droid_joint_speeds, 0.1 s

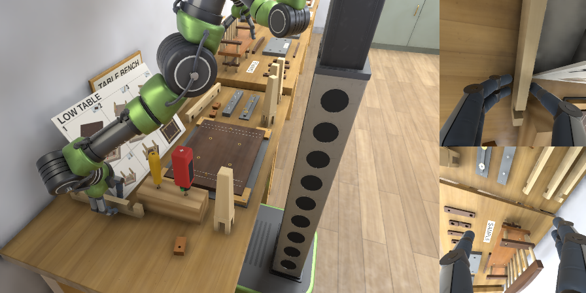R joints 37 -12 120 -40 -110 -71, 296 -475 1034, 18 -19 -96, 90 43 9, 126, tips 0 -75 146, 12 74 147, -12 74 147. L joints 39 14 48 35 -95 44, 401 386 796, 0 -12 -99, 2 -99 12, 28, tips 0 35 145, 12 -10 146, -12 -10 146. Torso joints 816. Base. Camera -54 781 1413, 26 -75 -61, -94 -33 0

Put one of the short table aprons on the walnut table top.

[0.00, 0.00, 0.00, 0.00, 0.00, 0.00, 0.00, 0.000, 0.000, 0.000, 0.000, 0.000, 0.000, 0.000, 0.000, 0.000, 0.00, 0.00, 0.00, 0.00, 0.00, 0.00, 1.00, 0.000, 0.000, 0.000, 0.000, 0.020, -0.010, 0.000, 0.020, -0.010, 0.000, 0.000, 0.000, 0.00]
